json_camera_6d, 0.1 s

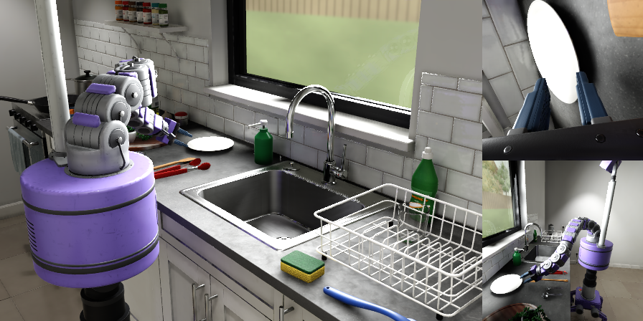R -224 -84 2188, 67 31 68, -39 92 -3, 34. Base. Camera 1613, -2 -94 -33
{"arm": {"position": [-0.224, -0.084, 2.188], "rotation": [0.629, 0.249, -0.736, -0.393, 0.919, -0.026], "gripper": 0.034}, "base": [0.000, 0.000, 0.000]}

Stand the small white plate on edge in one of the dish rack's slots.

{"arm": {"position": [-0.223, -0.083, 2.189], "rotation": [0.629, 0.248, -0.736, -0.393, 0.919, -0.026], "gripper": 0.034}, "base": [0.000, 0.000, 0.000]}
